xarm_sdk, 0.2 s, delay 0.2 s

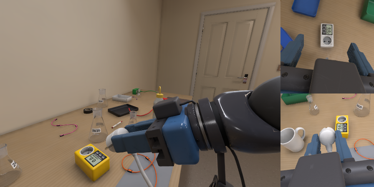R 356 -200 193, 90 0 -43, 0 -100 -1, 33. L 598 283 226, 70 5 -71, 7 -100 0, 94. Base. Camera 253 -29 324, 41 -89 -22, -90 -43 4
right.set_servo_cartesian([356.2, -200.0, 193.0, -179.3, -64.8, -0.8])
right.set_gripper_position(302)
left.set_servo_cartesian([598.0, 282.7, 225.6, 179.7, -44.8, 4.4])
left.set_gripper_position(850)
base.move(0.0, 0.0, 0.0)

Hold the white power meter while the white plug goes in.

right.set_servo_cartesian([356.2, -200.2, 193.3, -179.3, -64.9, -0.8])
right.set_gripper_position(0)
left.set_servo_cartesian([576.8, 260.0, 134.8, 179.8, -45.1, 9.5])
base.move(0.0, 0.1, 0.0)
